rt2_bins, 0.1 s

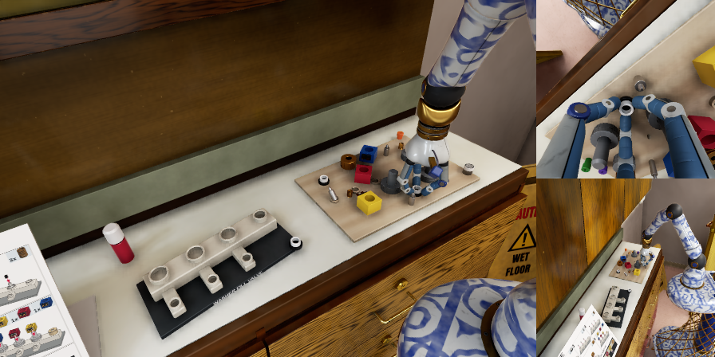R 325 -305 29, 0 0 -100, 100 -6 0, 21, tips 0 -17 146, 17 10 146, -17 10 146. Base. Camera 198 358 562, 53 -58 -62, -78 -61 -9

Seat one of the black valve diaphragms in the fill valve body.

0 128 128 128 128 128 128 247 128 124 128 127 128 128 128 128 128 128 128 128
